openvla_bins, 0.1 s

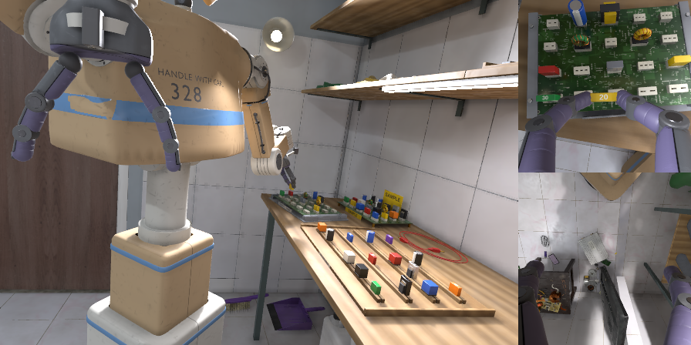R -166 -20 339, -11 98 19, 98 7 20, 126, tips 0 -74 146, 0 74 147. L 137 50 1372, 39 85 36, 36 22 -91, 22, tips 0 19 145, 0 -20 146. Base. Camera 1204, 11 -97 -19

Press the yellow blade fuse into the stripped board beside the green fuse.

128 128 128 128 128 128 255 128 128 128 128 128 128 123 127 134 128 127 128 15 128 128 128 128 128 128 128 128 128
